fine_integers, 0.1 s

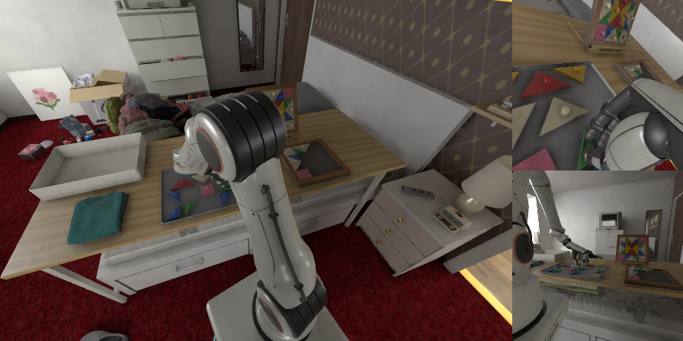R 584 -59 48, 1 -4 -100, 30 -95 4, 5, tips 22 53 177, 34 79 178, 8 79 177, -14 60 82, -31 58 75. Base. Camera 12 116 728, 60 -35 -72, -50 -86 0
58365,-5877,4807,30631,4722,130,500,2192,5257,17658,3357,7907,17788,843,7867,17743,-1397,5993,8226,-3054,5832,7462,0,0,0

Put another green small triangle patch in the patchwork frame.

58167,-6699,7533,30624,4739,129,0,2192,5657,17558,3355,7632,17720,892,7619,17682,-1397,5893,8426,-3054,5732,7662,-6,3,1
